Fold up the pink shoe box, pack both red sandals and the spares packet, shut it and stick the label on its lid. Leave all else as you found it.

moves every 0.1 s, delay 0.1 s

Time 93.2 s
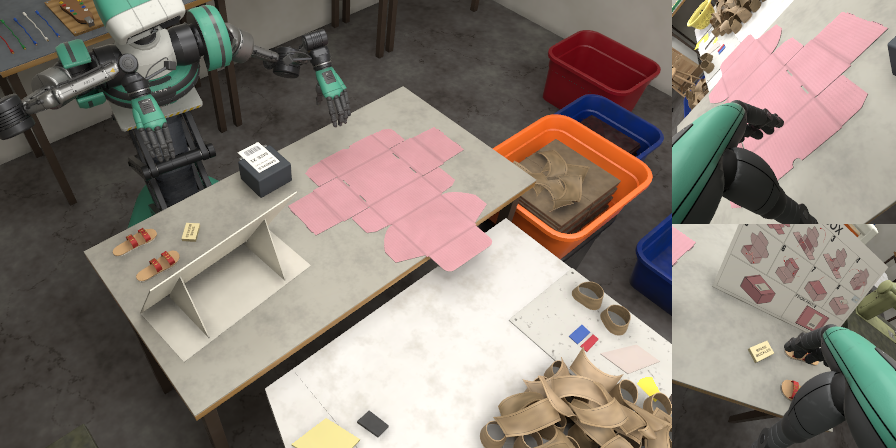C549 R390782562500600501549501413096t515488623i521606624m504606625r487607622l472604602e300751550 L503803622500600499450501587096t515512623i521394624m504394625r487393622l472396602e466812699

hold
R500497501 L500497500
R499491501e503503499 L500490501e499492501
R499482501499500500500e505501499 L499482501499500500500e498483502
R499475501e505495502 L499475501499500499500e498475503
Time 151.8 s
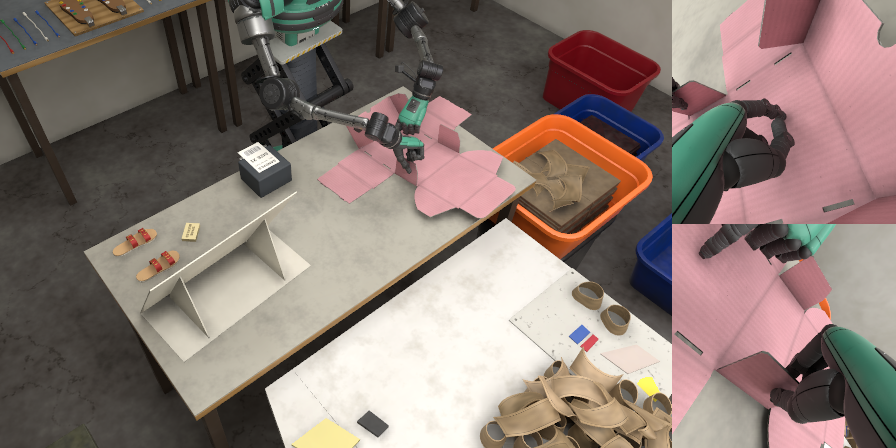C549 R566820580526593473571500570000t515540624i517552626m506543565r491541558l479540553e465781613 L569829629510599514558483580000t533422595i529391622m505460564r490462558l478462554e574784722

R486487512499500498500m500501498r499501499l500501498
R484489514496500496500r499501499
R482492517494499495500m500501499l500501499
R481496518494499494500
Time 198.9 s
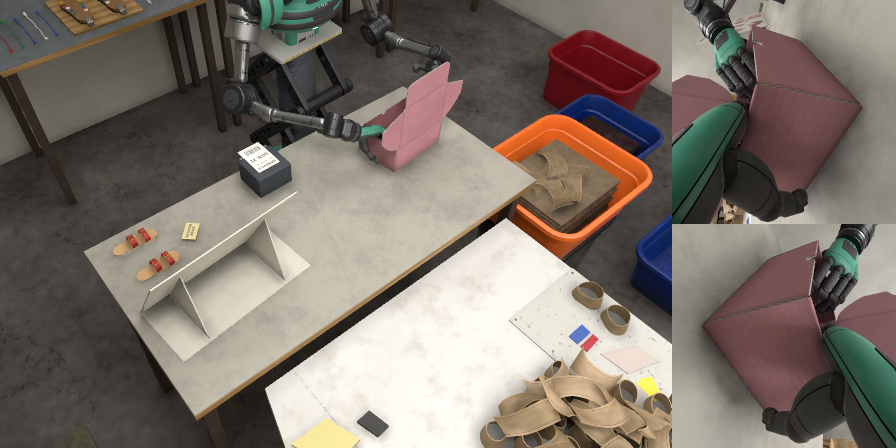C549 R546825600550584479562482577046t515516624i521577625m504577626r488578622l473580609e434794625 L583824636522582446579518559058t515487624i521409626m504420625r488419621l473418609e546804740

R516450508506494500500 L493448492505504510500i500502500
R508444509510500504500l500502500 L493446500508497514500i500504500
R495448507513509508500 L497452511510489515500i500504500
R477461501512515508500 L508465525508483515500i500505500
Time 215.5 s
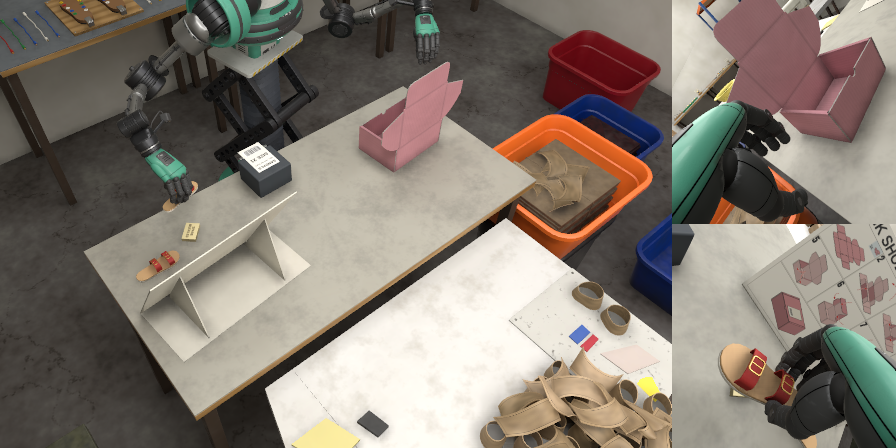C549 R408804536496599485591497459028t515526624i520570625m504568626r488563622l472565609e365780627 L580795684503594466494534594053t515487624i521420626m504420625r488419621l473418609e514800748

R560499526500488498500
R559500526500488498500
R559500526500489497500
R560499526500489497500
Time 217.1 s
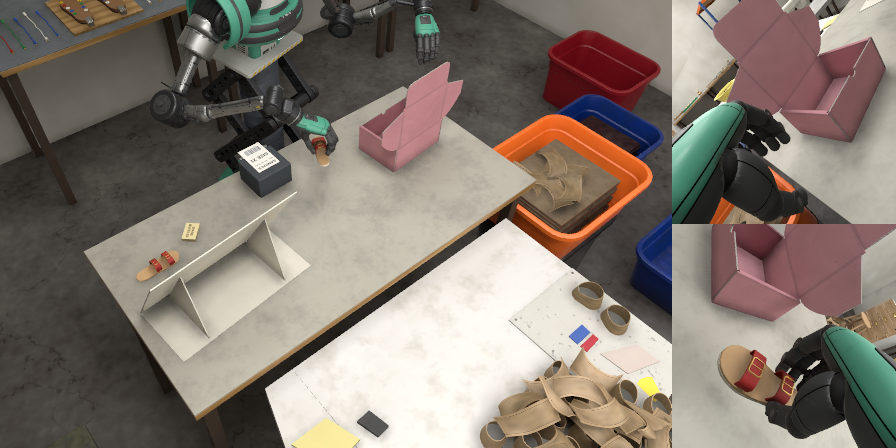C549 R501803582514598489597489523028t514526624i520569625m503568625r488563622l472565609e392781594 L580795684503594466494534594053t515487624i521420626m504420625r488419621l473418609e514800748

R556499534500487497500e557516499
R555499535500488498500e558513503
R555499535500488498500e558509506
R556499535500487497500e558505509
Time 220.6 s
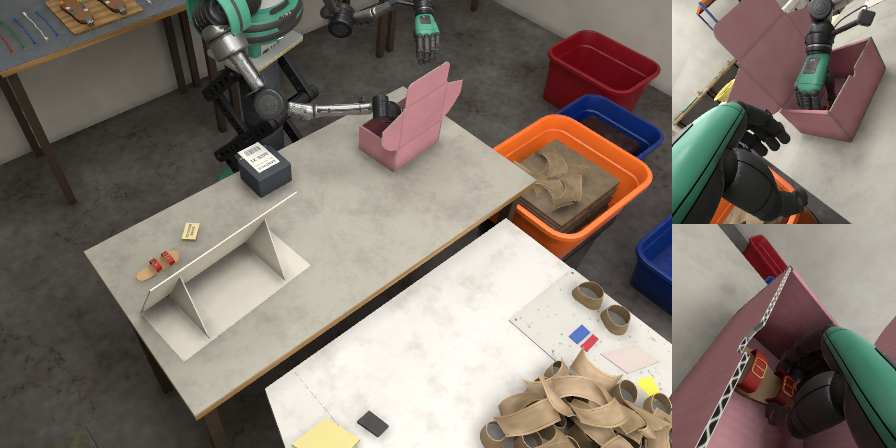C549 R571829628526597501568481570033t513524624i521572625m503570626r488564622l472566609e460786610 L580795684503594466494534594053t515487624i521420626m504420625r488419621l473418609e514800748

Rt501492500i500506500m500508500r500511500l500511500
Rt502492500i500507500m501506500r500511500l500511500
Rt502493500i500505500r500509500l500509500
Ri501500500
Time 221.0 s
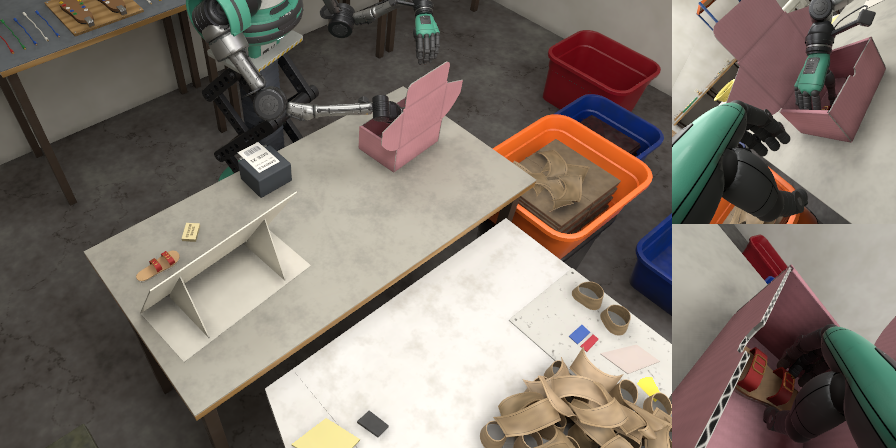C549 R571829628526597501568481570044t514518624i521578626m503576626r488573622l472576609e460786610 L581795684503594466494534594053t515487624i521420626m504420625r488419621l473418609e514800748

Ri500497500m500500499
Rt501498500i500497500
hold
Rm500501500
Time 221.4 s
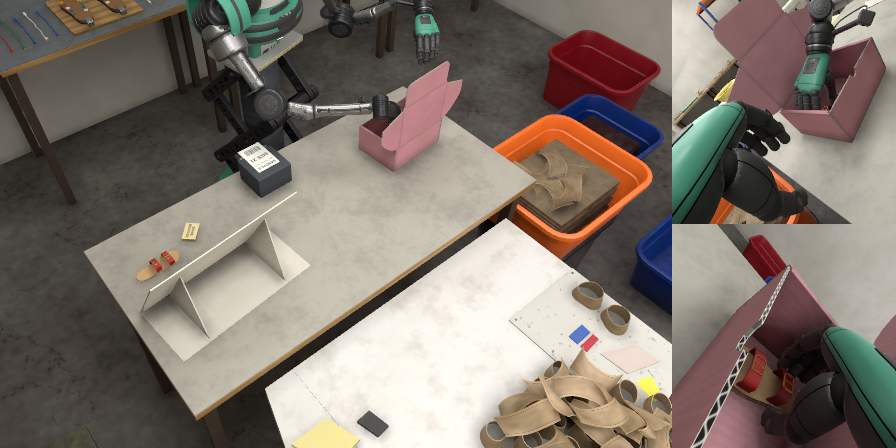C549 R571829628526597501568481570045t515516624i521577626m504576625r488577622l472579609e460786610 L580795684503594466494534594053t515487624i521420626m504420625r488419621l473418609e514800748

Rt500499500
R500491500t500492500i500506500m500508500r500506500l501504500
R501475500t500488500i500509500m500512500r500509500l500508500
R501456500t500492500m500512500
R500443499t500498500m500508500l500504500
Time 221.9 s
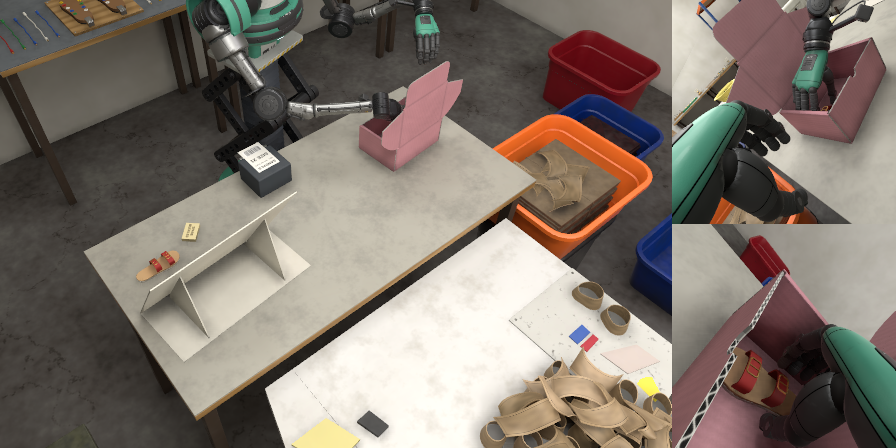C549 R571823628526597501568481570061t515508624i521583626m504585625r488584622l473585609e461784607 L581795684503594466494534594053t515487624i521420626m504420625r488419621l473418609e514800748

R493445494500502501500m500502500
R481458485500505501500m500498500l500501500
R467476475500508501500m500496500
R455490466501511502500
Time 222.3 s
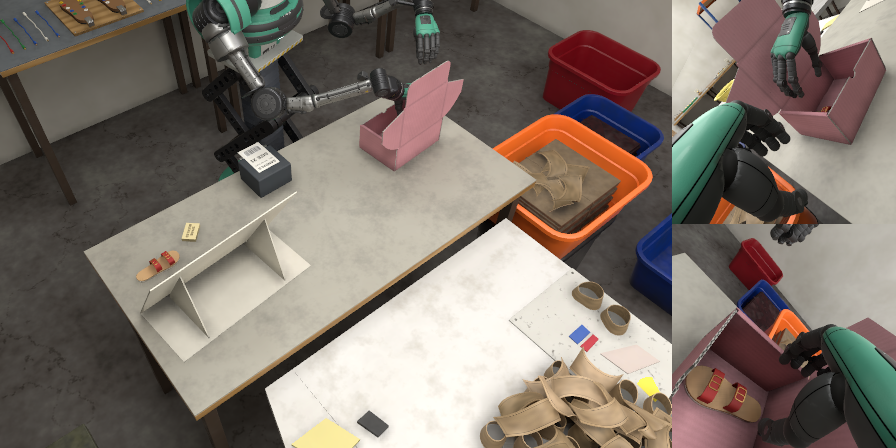C549 R567804626525597500571482568065t515508624i521585626m504589625r488586622l473588609e459781602 L581795684503594466494534594053t515487624i521420626m504420625r488419621l473418609e514800748

R448499462501513502500
R447501460500513502500
R447501461500513503500
R447501461500514503500
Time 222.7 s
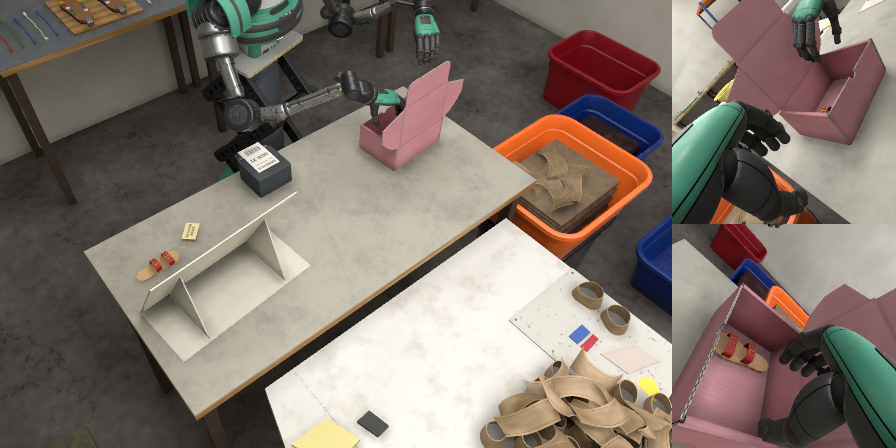C549 R545801609523597496583483553063t515508624i521585626m504586625r488586622l472588609e433785592 L580795684503594466494534594053t515487624i521420626m504420625r488419621l473418609e514800748

R447501461500514503500
R447501460500513502500
R447501460500513502500
R447501460500513502500
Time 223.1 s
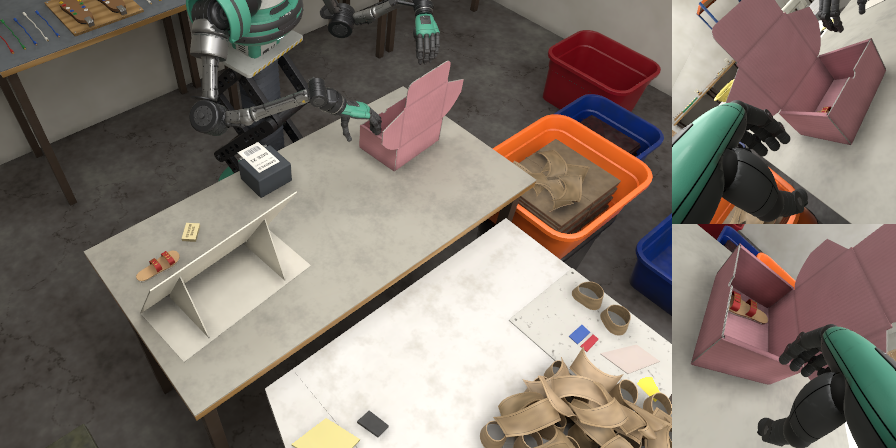C549 R523802593519598492592485536063t515508624i521585626m504586625r488586622l472588609e409781588 L580795684503594466494534594053t515487624i521420626m504420625r488419621l473418609e514800748

R447501460500514503500
R447501460500514503500
R447500460500513502500
R448500460500513502500e455479514
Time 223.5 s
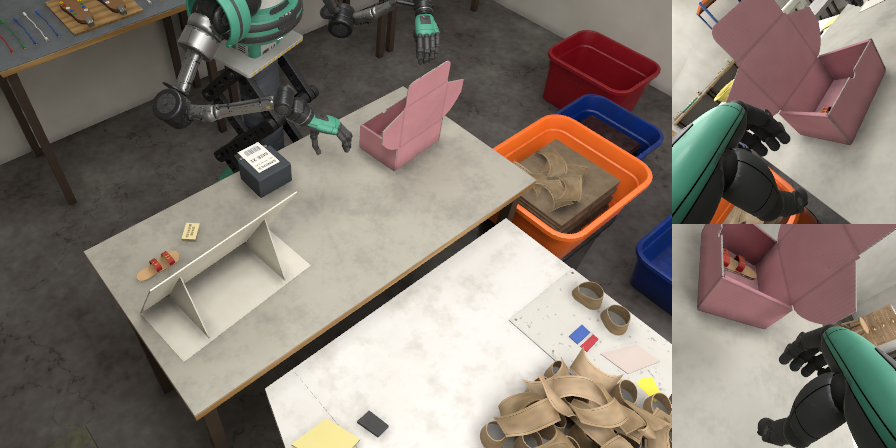C549 R501802577515598489598487517063t515508624i521585626m504586625r488586622l472588609e386769589 L580795684503594466494534594053t515487624i521420626m504420625r488419621l473418609e514800748

R447501461500513503500e464495523
R447501460500514503500
R446501459500514503500
R446501459500514503500
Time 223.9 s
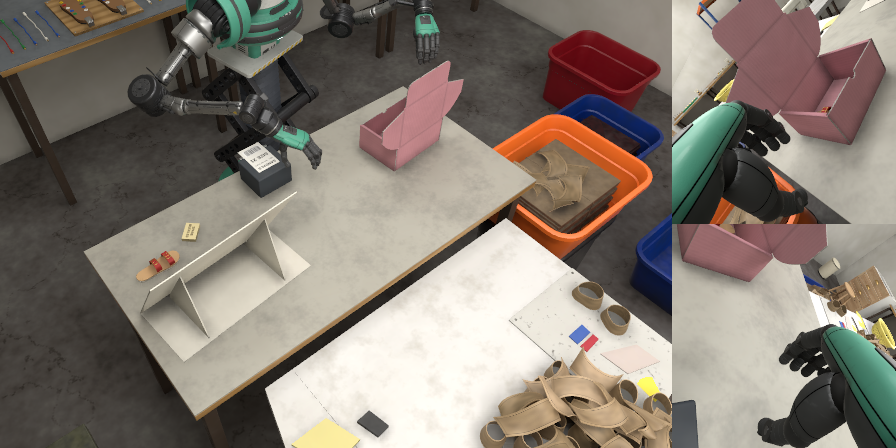C549 R482802563511599487599489501063t515508624i521585626m504586625r488586622l472588609e376769596 L580795684503594466494534594053t515487624i521420626m504420625r488419621l473418609e514800748

R445502460500514503500
R445502459500514503500
R445502459500514502500
R446501460500514502500
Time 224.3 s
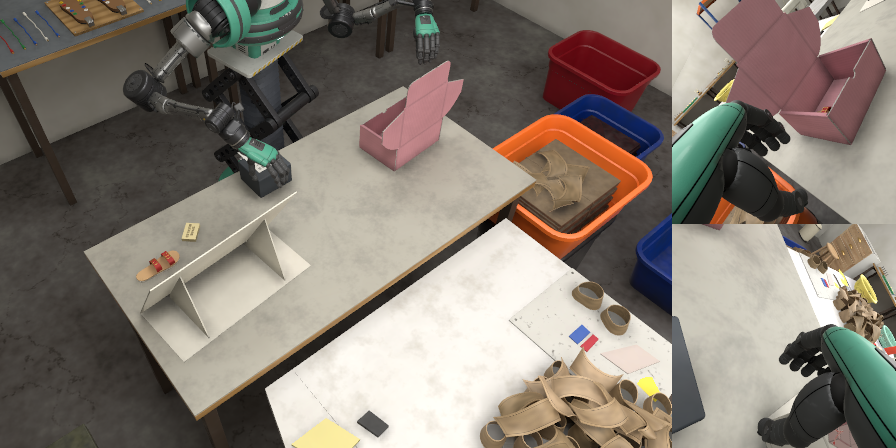C549 R457802544504599486598493480063t515508624i521585626m504586625r488586622l472588609e369773608 L580795684503594466494534594053t515487624i521420626m504420625r488419621l473418609e514800748

R446501460500514503500
R446502460500514503500e495496503
R446502460500514503500e496495500
R446501460499514502500e498495497
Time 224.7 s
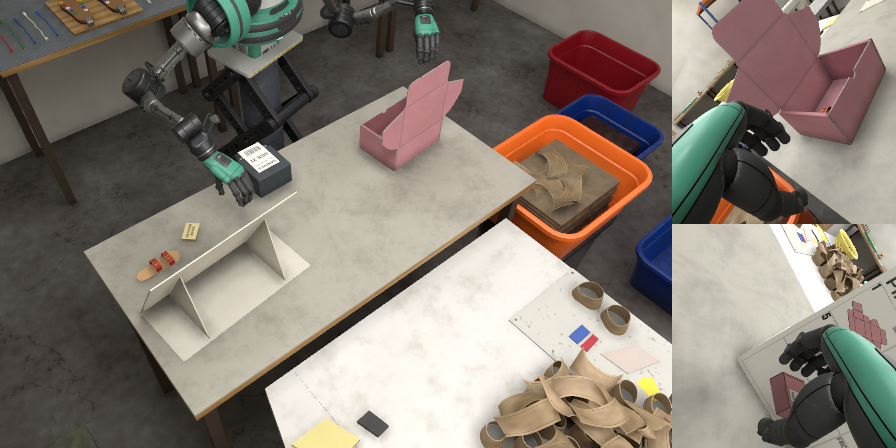C549 R435802528499599486592495461063t515508624i521585626m504586625r488586622l472588609e368772610 L580795684503594466494534594053t515487624i521420626m504420625r488419621l473418609e514800748

R446500460499514502500
R446501460500514502500
R447501460500514502500
R447501460500513502500
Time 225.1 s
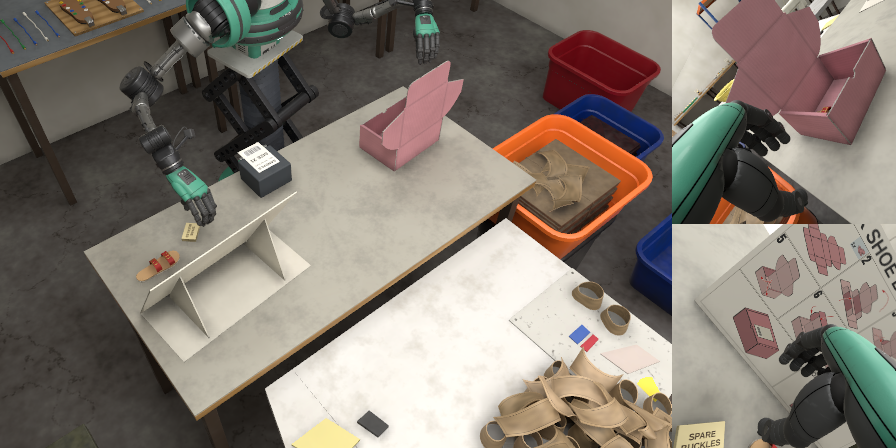C549 R416802514494599486584497446063t515508624i521585626m504586625r488586622l472588609e368771607 L580795684503594466494534594053t515487624i521420626m504420625r488419621l473418609e514800748

R447501461500513503500
R447501461500514503500
R458501469499511502500e505483483
R478501484499506501500
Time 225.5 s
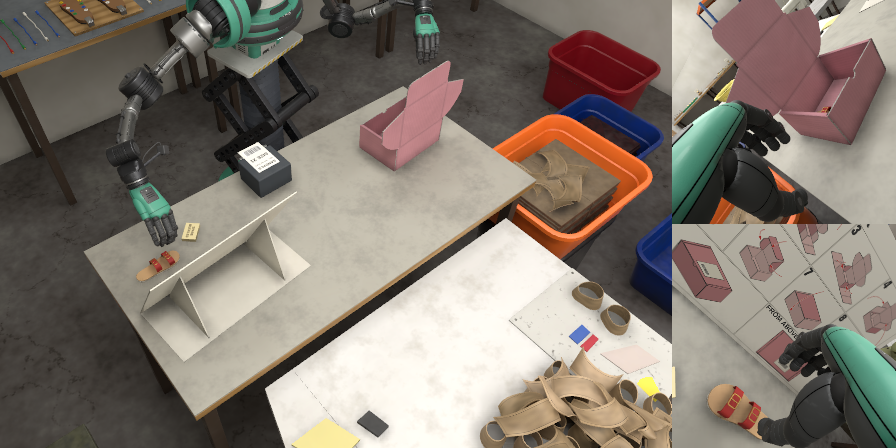C549 R392803495489599489571500429063t515508624i521585626m504586625r488586622l472588609e371763598 L580795684503594466494534594053t515487624i521420626m504420625r488419621l473418609e514800748

hold
R499500500
hold
hold
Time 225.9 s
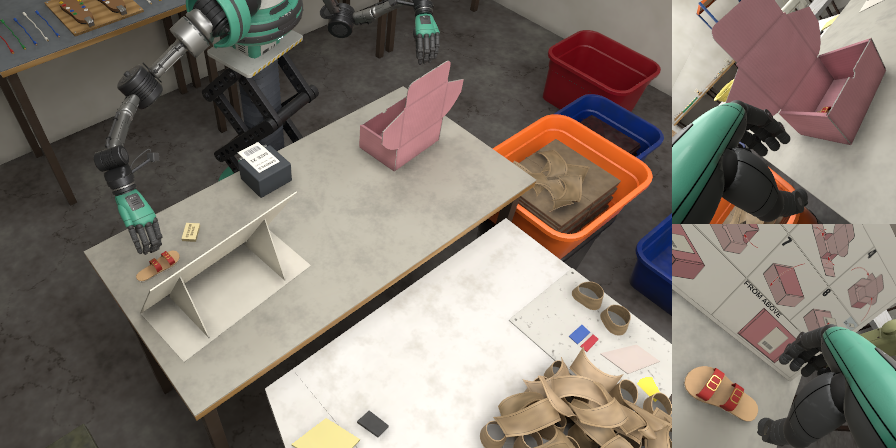C549 R389803493488599488569500427063t515508624i521585626m504586625r488586622l472588609e371762597 L580795684503594466494534594053t515487624i521420626m504420625r488419621l473418609e514800748

R500518500
R500536500
R499546500500499500500
R499544500
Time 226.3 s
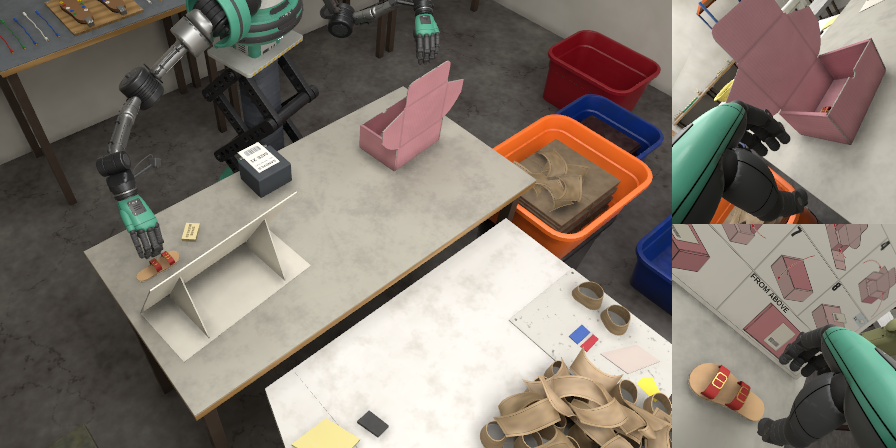C549 R389812493488599488569500427063t515508624i521585626m504586625r488586622l472588609e373766597 L580795684503594466494534594053t515487624i521420626m504420625r488419621l473418609e514800748

R500541500
R500536501
R500528501
R500519500
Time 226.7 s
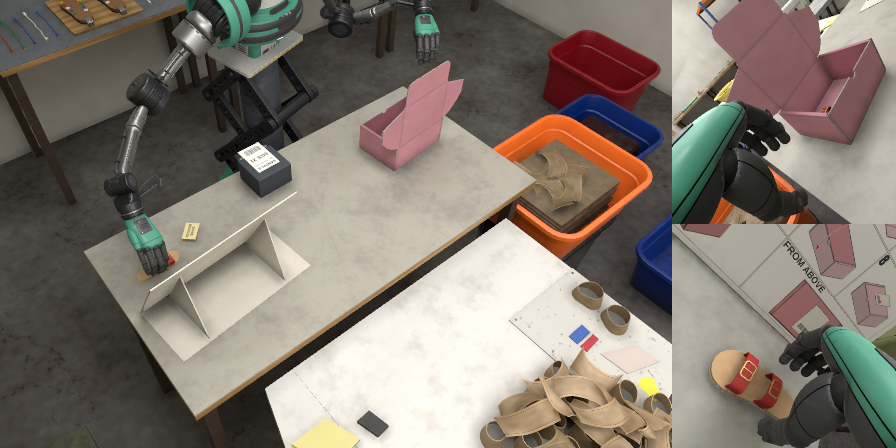C549 R388828493488599488569500428063t515508624i521585626m504586625r488586622l472588609e377770597 L580795684503594466494534594053t515487624i521420626m504420625r488419621l473418609e514800748

R500510500
hold
hold
Rt500506500i501495500m500495500r500495500l500494500
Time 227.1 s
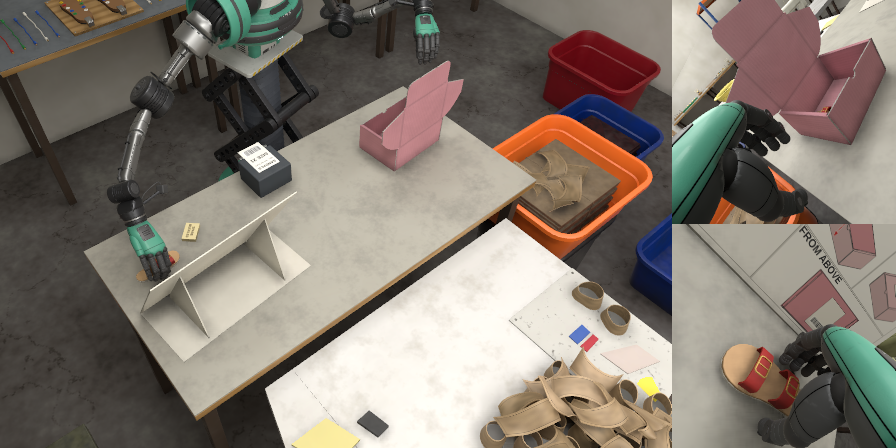C549 R389832493488599488569499428063t515508624i520585625m504586625r488586622l472588609e378771596 L580795684503594466494534594053t515487624i521420626m504420625r488419621l473418609e514800748

hold
Rt500506500m500495500l500495500
Rt500505500i500495500m500495500r500495500l500495500
Ri500495500m500495500r500495500l500494500
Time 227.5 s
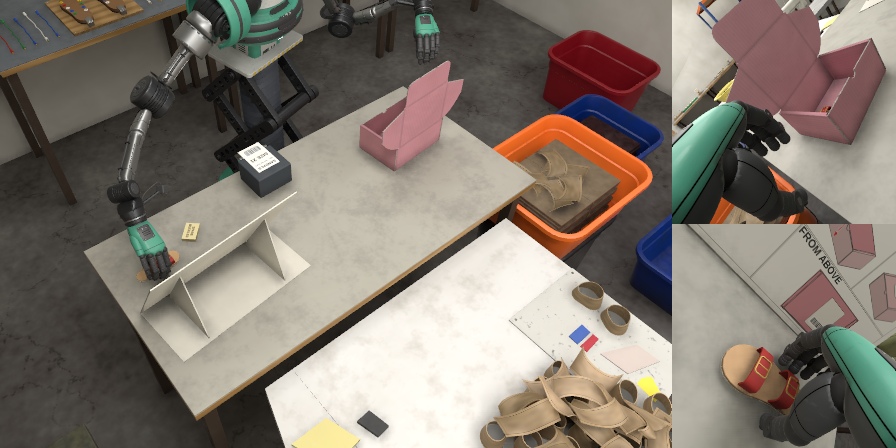C549 R389832493488599487569499428053t515514624i521583625m504581625r488581622l473582609e378771596 L581795684503594466494534594053t515487624i521420626m504420625r488419621l473418609e514800748

Rt500504500i500495500m500495500r500495500
Rt500504500i500495500m500495500r500494500l500495500
Ri500495500m500495500r500494500l500495500
Rt500503500i500495500m500495500r500494500l500495500
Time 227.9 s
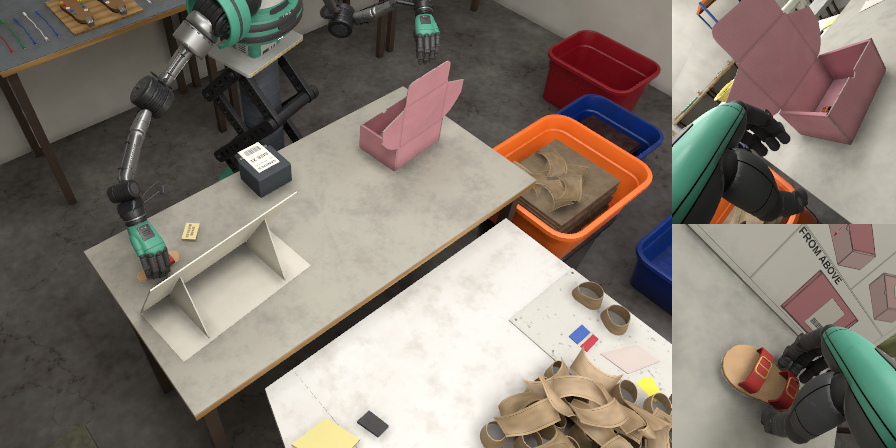C549 R389832493488599487569499428045t515518624i521580625m504575625r488576622l473576609e378771596 L580795684503594466494534594053t515487624i521420626m504420625r488419621l473418609e514800748

Rt499499500i500495500m500501500r500494500l500495500
Ri500495500m500501500r500494500l500495500
Ri500495500r500494500l500495500
Ri500494500r500494500l500495500
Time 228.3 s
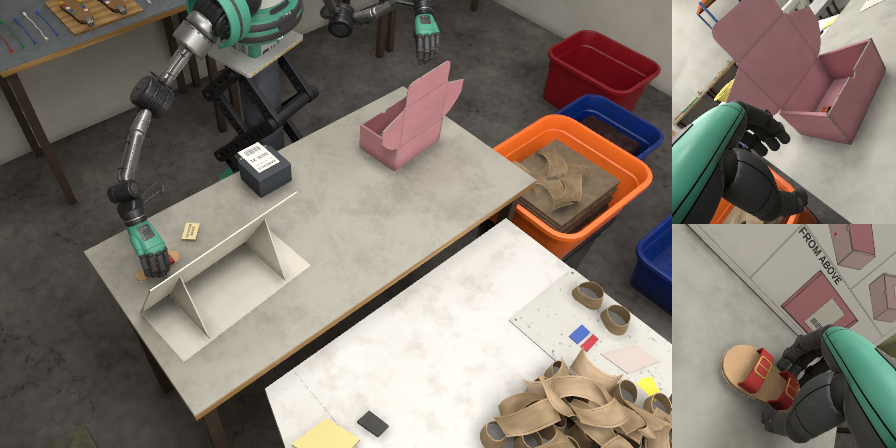C549 R389832493488599487569499428043t515517624i521577626m504574625r488567622l473569609e378771597 L580795684503594466494534594053t515487624i521420626m504420625r488419621l473418609e514800748

Ri500494500r500494500l500495500
Ri500493500r500494499l500495500
Rt501505500i500497499m500499500r500506499l500505500
Rt501513498i500494498m500497499
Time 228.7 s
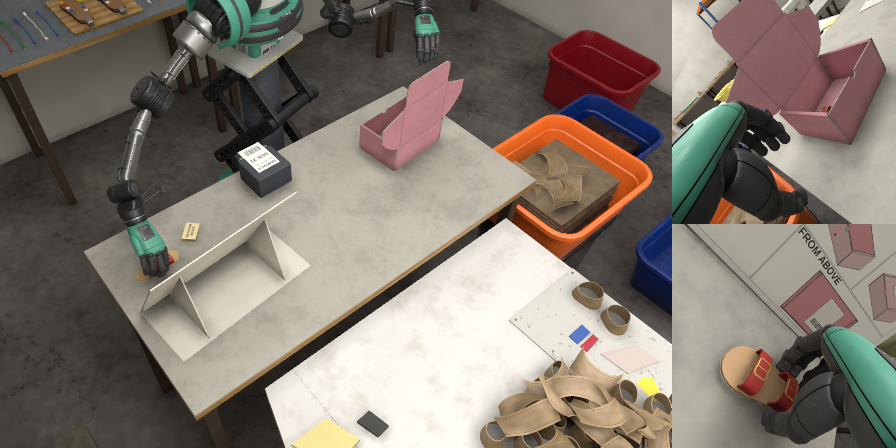C549 R389832493488599487569499428042t515517624i521574626m504574625r488560622l473564609e378771596 L581795684503594466494534594053t515487624i521420626m504420625r488419621l473418609e514800748

Rt502521496i500491498m500495499
Rt502521496i500488498m500495499
Ri500486498m500494499r500500501l500499500
Ri500485497m500493498r500498500
